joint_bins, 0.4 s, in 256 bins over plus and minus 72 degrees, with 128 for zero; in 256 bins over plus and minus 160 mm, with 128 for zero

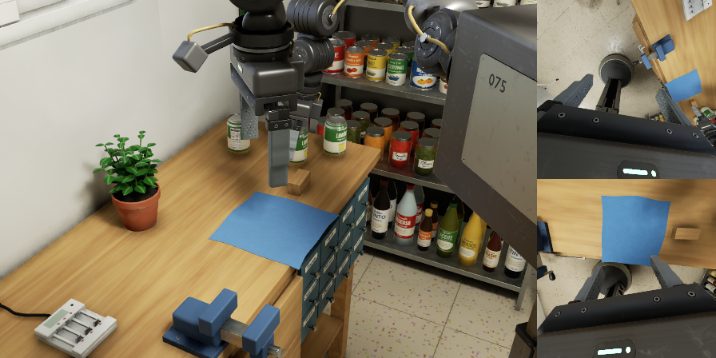R joints 18 115 -53 136 -44 -12 145, 248 -544 1121, 16 -5 -99, -45 -90 -2, 80. L joints 151 -13 -131 90 -26 58 -154, 454 -55 1392, 0 0 -100, 0 -100 0, 110. Torso joints 932. Camera 619 530 1723, -24 -82 -52, -96 29 -1

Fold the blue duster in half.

145 122 62 126 196 105 102 83 128 128 128 128 128 128 128 255 128
